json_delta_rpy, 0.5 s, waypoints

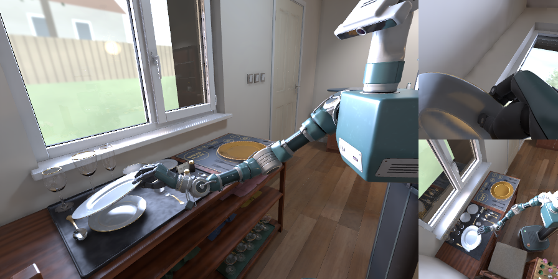R 782 51 900, 95 20 -22, 19 17 97, 0, tips 18 42 123, 24 56 126, 4 54 125, -12 53 121, -28 53 109. Base. Camera 391 605 1245, 20 -93 -31, -98 -19 -7

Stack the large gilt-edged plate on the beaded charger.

{"arm": {"position": {"x": -12.0, "y": -2.2, "z": 42.9}, "rotation": {"roll": -1.6, "pitch": -11.2, "yaw": 1.9}, "thumb": {"thumb_x": 0.3, "thumb_y": 28.9, "thumb_z": -14.8}, "index": {"index_x": -5.0, "index_y": -21.8, "index_z": -10.0}, "middle": {"middle_x": 0.0, "middle_y": -3.9, "middle_z": -2.0}, "ring": {"ring_x": 0.2, "ring_y": -1.6, "ring_z": -0.7}, "little": {"little_x": 2.9, "little_y": -4.2, "little_z": -1.8}}}
